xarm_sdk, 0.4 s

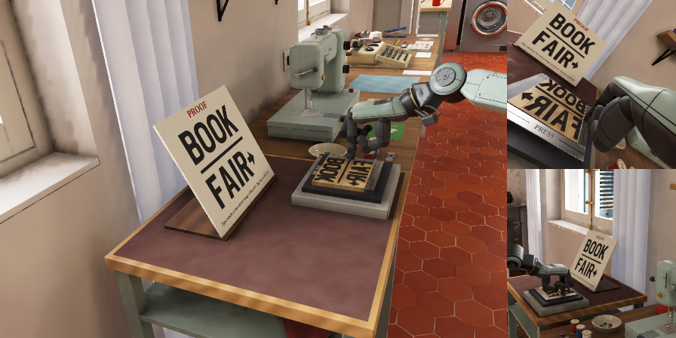R 600 -285 60, 33 -7 -94, 92 -21 34, 0, tips 27 52 97, 23 56 148, 8 53 90, -13 48 80. Base. Camera 633 657 484, 20 -88 -44, -98 -19 -6
arm.set_servo_cartesian([600.5, -285.0, 60.0, 160.4, -0.3, 77.3])
arm.set_gripper_position(0)
arm.move_thumb(26.8, 52.0, 96.7)
arm.move_index(23.4, 56.0, 148.4)
arm.move_middle(7.9, 52.6, 89.6)
arm.move_ring(-13.4, 48.1, 80.2)
base.move(0.0, 0.0, 0.0)

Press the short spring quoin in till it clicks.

arm.set_servo_cartesian([599.7, -284.9, 47.5, 162.1, 0.0, 77.4])
arm.move_thumb(27.1, 52.7, 96.7)
arm.move_index(22.4, 61.0, 150.3)
arm.move_middle(7.9, 52.6, 90.1)
arm.move_ring(-13.4, 48.1, 80.1)
